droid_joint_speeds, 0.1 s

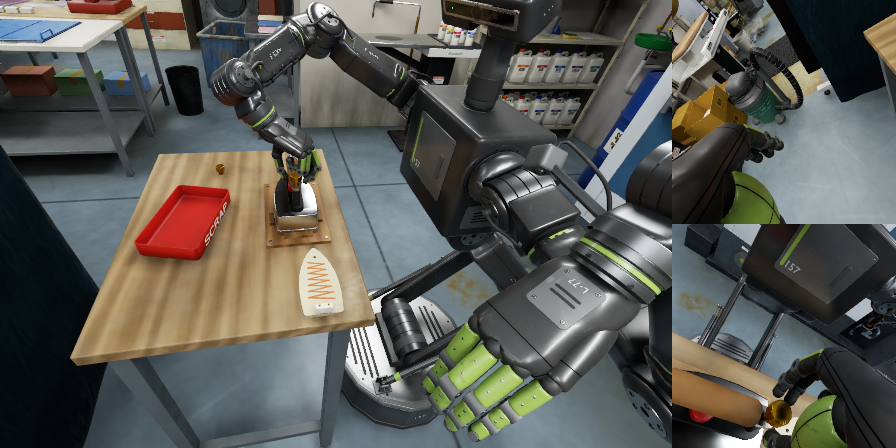R joints 121 9 -119 74 -20 96 64, 399 -22 1011, 0 -1 -100, -98 21 -1, 32, tips 15 24 124, 24 70 125, 7 70 125, -10 40 66, -21 39 59. L joints -25 77 84 120 87 -115 27, 271 479 1099, 1 0 -100, -97 -26 -1, 96, tips 15 12 123, 21 -106 124, 4 -106 125, -13 -107 122, -28 -104 102. Torso joints 336. Base. Camera 462 596 1406, -20 -73 -65, -98 20 6

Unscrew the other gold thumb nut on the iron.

[0.36, 0.60, -0.29, 0.82, 0.28, -1.43, 1.50, 0.67, 0.000, 0.000, 0.000, 0.000, 0.000, 0.000, 0.000, 0.000, 0.000, 0.000, 0.000, 0.000, 0.000, 0.000, 0.000, 0.00, -0.01, 0.00, 0.00, -0.01, 0.00, -0.01, 0.00, 0.000, 0.000, 0.000, 0.000, 0.000, 0.000, 0.000, 0.000, 0.000, 0.000, 0.000, 0.000, 0.000, 0.000, 0.000, 0.002, 0.000, 0.000, 0.00]
